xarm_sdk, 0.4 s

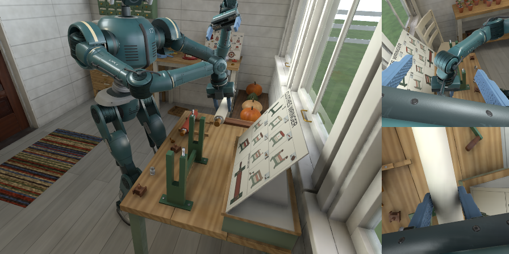R 504 130 933, 11 27 -96, 90 38 21, 44. L 429 166 1237, 39 -82 -42, -90 -23 -38, 110. Base. Camera 948 -650 1360, -54 67 -51, 76 64 4
right.set_servo_cartesian([504.1, 129.5, 933.4, 167.7, -11.6, 115.4])
right.set_gripper_position(337)
left.set_servo_cartesian([429.4, 165.6, 1236.7, -137.7, -55.4, -112.7])
left.set_gripper_position(850)
base.move(0.0, 0.0, 0.0)

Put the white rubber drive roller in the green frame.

right.set_servo_cartesian([512.2, 40.8, 986.7, 167.7, -11.6, 116.0])
right.set_gripper_position(261)
left.set_servo_cartesian([428.9, 165.4, 1236.8, -137.7, -55.3, -112.7])
